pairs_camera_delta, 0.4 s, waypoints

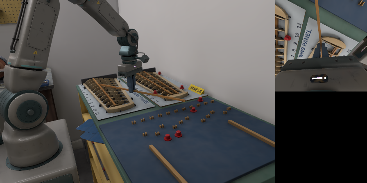R -25 -9 943, 7 94 34, -61 31 -73, 5. Base. Camera 387, -7 -94 -34

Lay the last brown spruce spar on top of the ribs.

position x=-77 y=-39 z=+125 rotation rx=+1.8 ry=+19.3 rz=+7.0 grip=-5
